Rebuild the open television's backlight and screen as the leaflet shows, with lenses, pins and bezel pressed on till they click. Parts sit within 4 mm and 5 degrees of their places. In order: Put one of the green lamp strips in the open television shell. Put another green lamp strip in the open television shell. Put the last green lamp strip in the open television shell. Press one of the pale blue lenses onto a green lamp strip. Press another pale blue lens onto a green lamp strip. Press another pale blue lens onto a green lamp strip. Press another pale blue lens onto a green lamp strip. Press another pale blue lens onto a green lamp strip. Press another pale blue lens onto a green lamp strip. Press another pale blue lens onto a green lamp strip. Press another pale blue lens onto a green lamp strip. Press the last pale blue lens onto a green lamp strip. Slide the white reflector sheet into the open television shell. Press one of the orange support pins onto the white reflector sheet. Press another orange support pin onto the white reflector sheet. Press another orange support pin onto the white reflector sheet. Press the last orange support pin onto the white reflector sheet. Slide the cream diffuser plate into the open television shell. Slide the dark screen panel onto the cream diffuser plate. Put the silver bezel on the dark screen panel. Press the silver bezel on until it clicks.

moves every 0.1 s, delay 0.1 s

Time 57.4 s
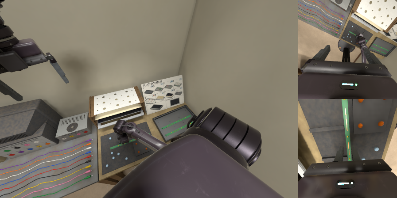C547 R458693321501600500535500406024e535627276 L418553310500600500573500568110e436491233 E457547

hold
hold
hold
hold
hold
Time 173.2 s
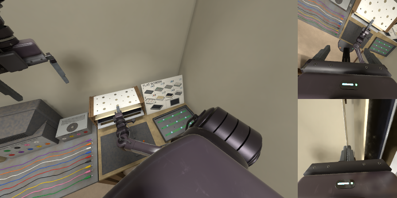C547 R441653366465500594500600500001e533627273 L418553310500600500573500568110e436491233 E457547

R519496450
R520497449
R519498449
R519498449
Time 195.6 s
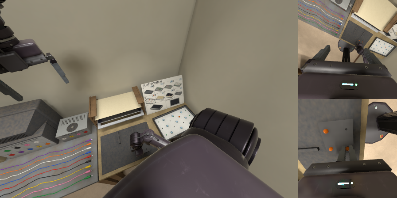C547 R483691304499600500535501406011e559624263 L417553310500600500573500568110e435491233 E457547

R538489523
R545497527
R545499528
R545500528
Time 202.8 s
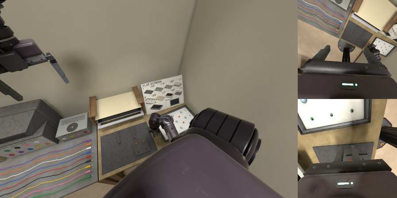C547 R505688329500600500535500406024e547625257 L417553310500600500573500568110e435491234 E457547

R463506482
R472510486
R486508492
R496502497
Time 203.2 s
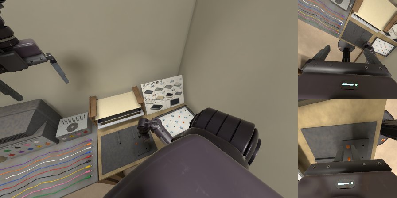C547 R490691322501600500536500407024e551626262 L417553310500600500573500568110e435491234 E457547

hold
hold
hold
hold
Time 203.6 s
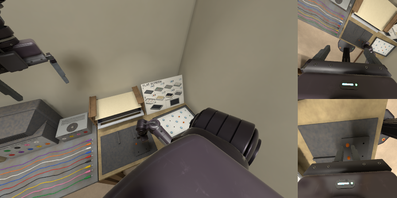C547 R490692322500600500535500407024e551626262 L417553310500600500573500568110e435491234 E457547

hold
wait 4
R501500499
hold
hold
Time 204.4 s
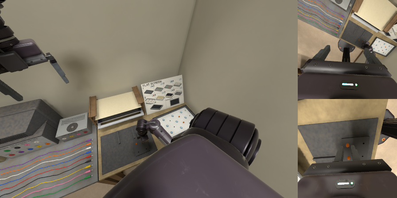C547 R490692322500600500536500407024e551626262 L417553310500600500573500568110e435491234 E457547

hold
R501506498
R501513498
R502514499
R501511500
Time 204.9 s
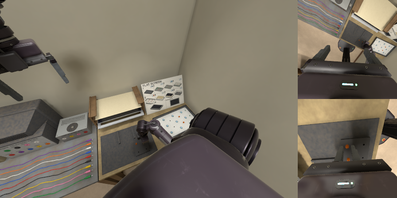C547 R490696322500600500536500407024e554625266 L417553310500600500573500568110e435491234 E457547

R500506499
hold
hold
R500499499501500500476
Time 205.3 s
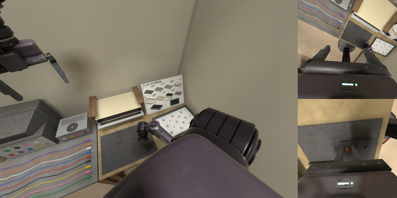C547 R490698322500600500536500407024e555625267 L417553310500600500573500568110e435491233 E457547

hold
hold
hold
hold
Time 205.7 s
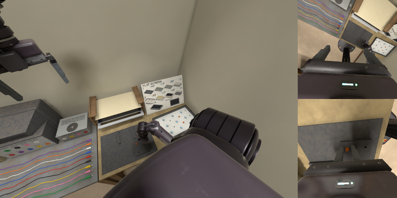C547 R490698322500600500536500407014e555625267 L417553310500600500573500568110e435491233 E457547

hold
hold
hold
R502483501
R507469505
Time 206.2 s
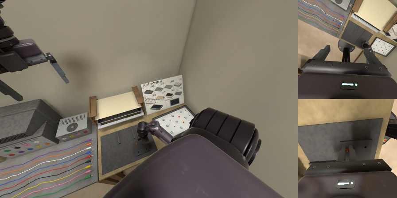C547 R491695322500600500536501407011e554625265 L417553310500600500573500568110e435491233 E457547

R521475514
R533488524
R539496530
R539499531
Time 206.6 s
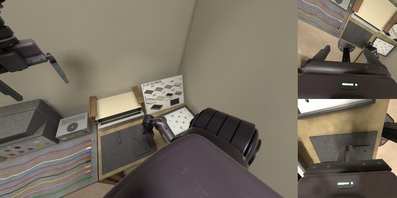C547 R503689332500600500536500407011e545626260 L417553310500600500573500568110e435491234 E457547

R539500531500500500500
R539499530
R539498529
R538498530
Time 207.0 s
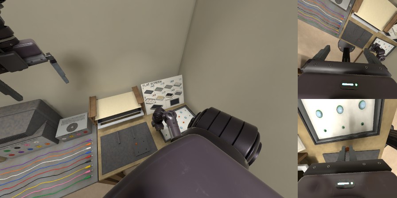C547 R520689346499600500536500407011e539627265 L417553310500600500573500568110e435491233 E457547

R539499530
R539499530
R539498531
R537500529
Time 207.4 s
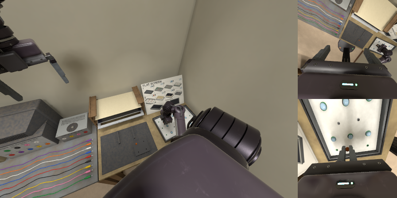C547 R537689360499600500536500407011e541627278 L417553310500600500573500568110e435491233 E457547

R529507522
R520513514e523495514
R511509506
hold
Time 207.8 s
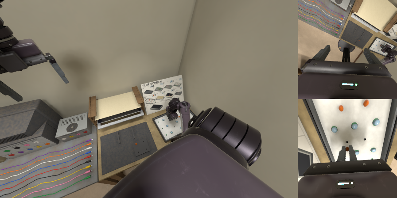C547 R547693367499600500536500407011e548625284 L417553310500600500573500568110e434491233 E457547

hold
hold
hold
hold
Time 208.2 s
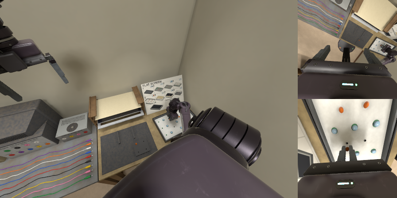C547 R547693367500600500536500407011e549625284 L417553310500600500573500568110e435491233 E457547

hold
hold
hold
hold
hold
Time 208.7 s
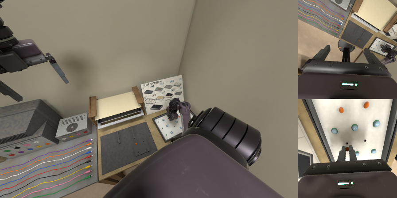C547 R547693367500600500536500407011e549625284 L417553310500600500573500568110e434491233 E457547

R503506500
R507512501
R506511501
R502508499
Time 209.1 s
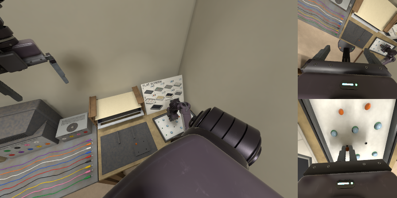C547 R549697368500600500536500407011e552625285 L417553310500600500573500568110e434491233 E457547

R500507498
R500508499
R500511498
R500514498
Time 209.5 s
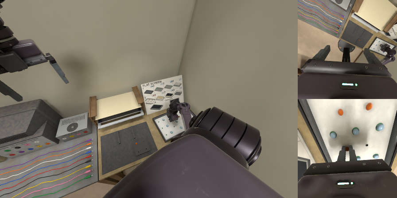C547 R549700369500600501536501407011e555624287 L417553310500600500573500568110e435491234 E457547

hold
R500512498
hold
hold
R500506498
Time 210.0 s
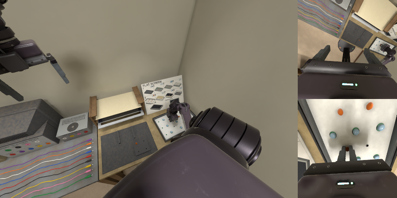C547 R549700369500600501536501407011e555624288 L417553311500600500573500568110e435491236 E457547

R500501499499500500510
R500499499
hold
hold
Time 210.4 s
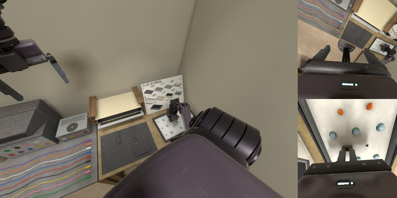C547 R549699367500600499536499407011e554624286 L417553310500600500573500568110e435491233 E457547

hold
hold
R499496498
R496481497
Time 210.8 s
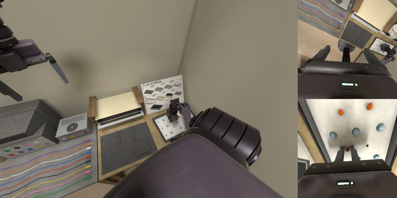C547 R549699368500600500536500407021e554624285 L417553310500600500573500568110e434491233 E457547

R492467494501500500503
R479472484
R465486473
R458494468
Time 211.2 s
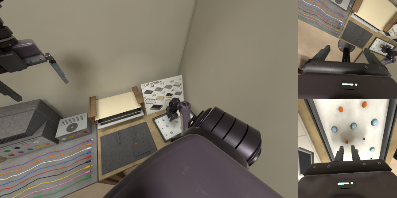C547 R542689363500600501536501407024e542627279 L417553310500600500573500568110e434491233 E457547

R457498468
R457500469
R457500469
R457499469
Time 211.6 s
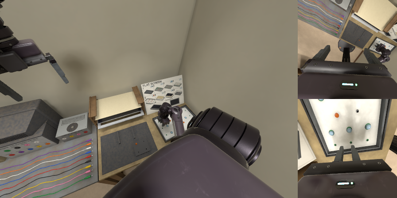C547 R523689350500600501536500407024e540627267 L417553310500600500573500568110e435491233 E457547

R457499468
R457500468
R457500469
R458500469
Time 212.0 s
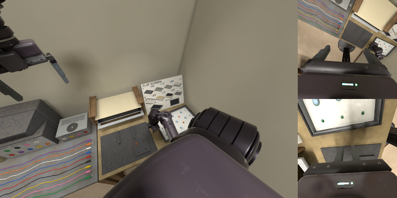C547 R504689336500600500536500407024e545626262 L417553310500600500573500568110e435491233 E457547

R458499469
R457499468
R458500470
R466506475
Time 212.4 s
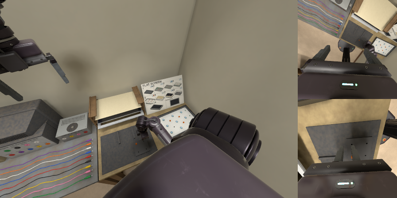C547 R485689323500600501536500407024e547626264 L417553310500600500573500568110e435491234 E457547

R475511481
R487508489
hold
hold
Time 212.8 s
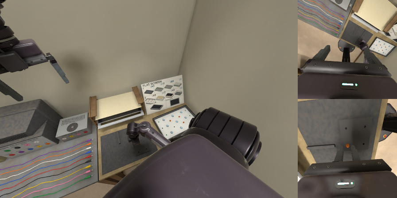C547 R476692317500600501536500407024e548627268 L417553310500600500573500568110e435491233 E457547

hold
hold
hold
hold
hold
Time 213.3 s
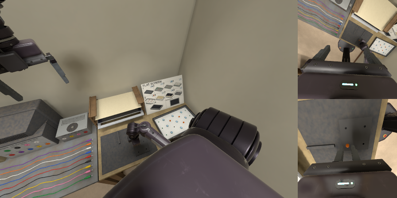C547 R476692317500600500536500407024e548627268 L417553310500600500573500568110e435491233 E457547

hold
R499499499
hold
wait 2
R500506499
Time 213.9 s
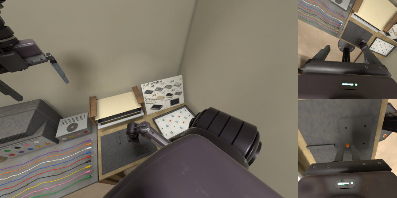C547 R476692317500600500536500407024e548627268 L417553310500600500573500568110e435491233 E457547

R500513499499501500500
R500514499
R499512499
hold
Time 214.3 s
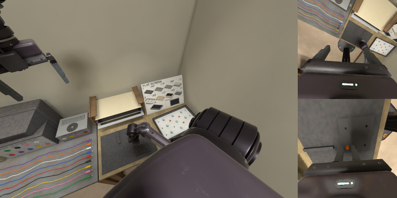C547 R476697316500600499535499406024e549627272 L417553310500600500573500568110e435491233 E457547

R500501499
hold
R501500498501500500476
hold
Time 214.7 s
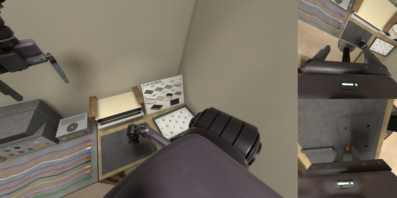C547 R476698317500600499535500406024e549627272 L417553310500600500573500568110e435491233 E457547

hold
hold
hold
hold
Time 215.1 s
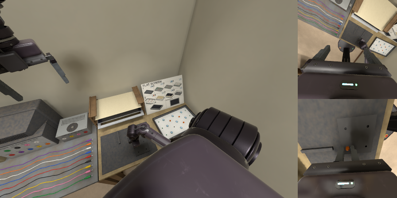C547 R476698317500600500535500406011e549626272 L417553310500600500573500568110e435491233 E457547

R500499499
hold
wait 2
R503483501
R509468504
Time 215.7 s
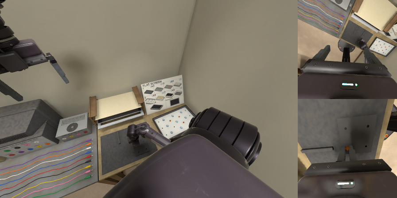C547 R476696317500600500535500406011e549627270 L417553310500600500573500568110e435491233 E457547

R525474510
R540489515
R547497519
R547499521
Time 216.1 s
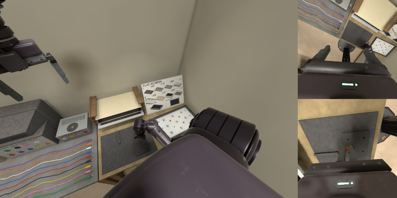C547 R491689324500600500535500406011e548626260 L417553310500600500573500568110e435491234 E457547

R546499521
R546499520
R546499520
R546499520
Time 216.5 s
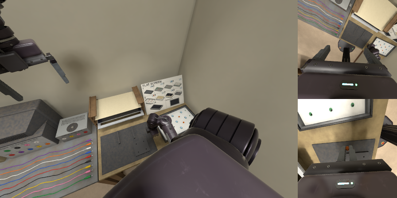C547 R511689333500600500535500406011e544626256 L417553310500600500573500568110e435491234 E457547

R546499520
R546499520
R546499520
R546499520
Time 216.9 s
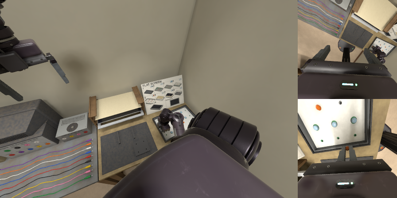C547 R532689342499600500535500406011e539627261 L417553310500600500573500568110e435491234 E457547

R547499520
R545500519
R535507515
R524513510
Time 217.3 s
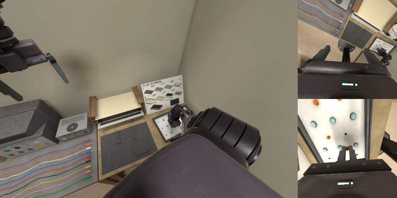C547 R550691351500600500535500406011e542627270 L417553310500600500573500568110e435491233 E457547

R513509504
R504502500500500500500
hold
hold
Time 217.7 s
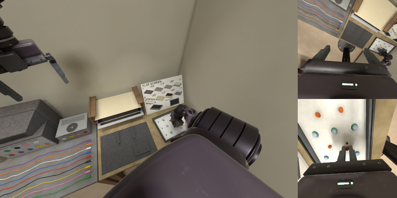C547 R553693352500600500535500406011e546627271 L417553310500600500573500568110e434491233 E457547

hold
hold
hold
hold
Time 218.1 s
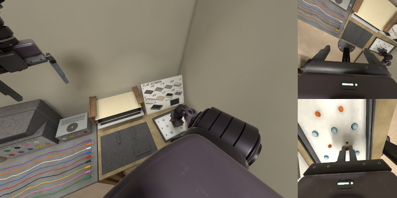C547 R553693352500600499535500406011e546627271 L417553310500600500573500568110e435491233 E457547

hold
hold
hold
hold
R503506500
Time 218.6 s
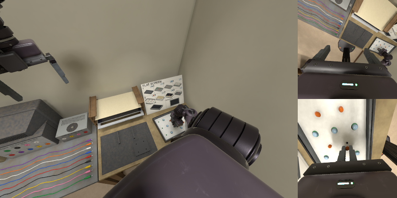C547 R553693352500600500535500406011e546627271 L417553310500600500573500568110e435491233 E457547

R506512501
R506511500
R502508499
R500507498
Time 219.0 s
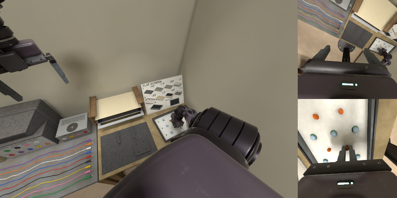C547 R555698352500600499535499406011e552626272 L417553310500600500573500568110e434491233 E457547

R500508499
R500512499
R500514498
R500512498
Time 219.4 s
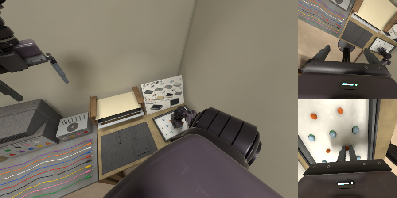C547 R555700354500600500535500406011e555625273 L417553310500600500573500568110e435491235 E457547

R500511498
hold
hold
R500505499
R500500499500500501510
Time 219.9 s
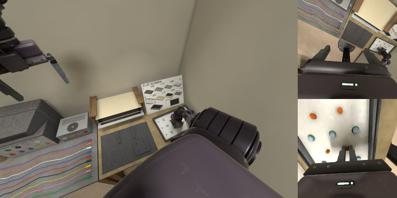C547 R555700354500600500535500406011e555626273 L417553311500600500573500568110e435491235 E457547

R500499500
R500499500500500500500
hold
R500499499
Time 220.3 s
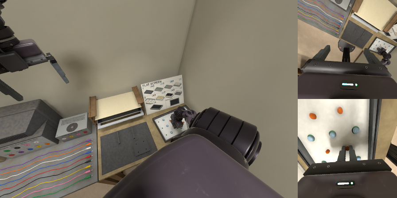C547 R555700353500600500535500406021e554626272 L417553310500600500573500568110e435491234 E457547

hold
R500497498
R500487499
R499476499
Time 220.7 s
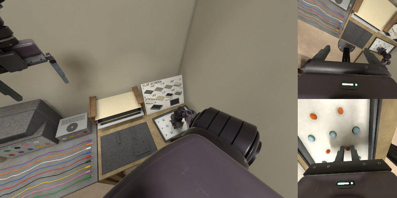C547 R555699352500600500535500406021e552626271 L417553310500600500573500568110e434491233 E457547

R499474499
R500478499e469503507
R500487499
hold
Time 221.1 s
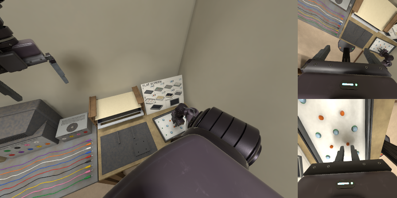C547 R555689353500600500535500406021e541627273 L417553310500600500573500568110e435491233 E457547

hold
hold
hold
R500499498
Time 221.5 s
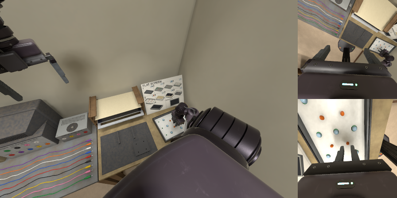C547 R555689353500600500535500406021e540627273 L417553310500600500573500568110e435491233 E457547

hold
hold
R500499498
hold
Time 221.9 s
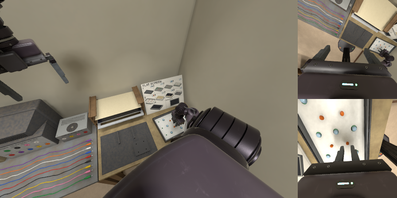C547 R555689352500600500535500406021e541627273 L417553310500600500573500568110e435491233 E457547

hold
R498499501500507500503
R497500504500515500500
R497501505500518500500
R498501505500518500500
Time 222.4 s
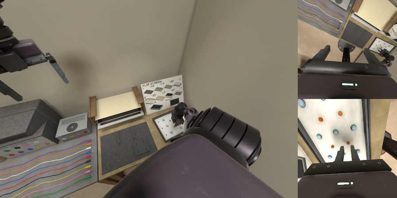C547 R554689354500600500521500402021e541627273 L417553310500600500573500568110e435491233 E457547

R497500505500517500500
R497500505501517500500
R497500505501518500500
R497500505500518500500
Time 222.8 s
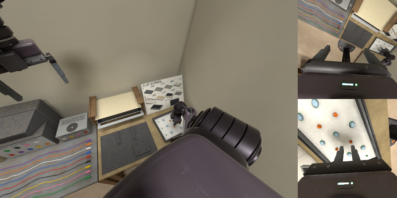C547 R553690357500600500494500400024e541627273 L417553310500600500573500568110e435491233 E457547

R497500505500517500500
R497500505500517500500
R497501504500517500500
R497501504500517500500
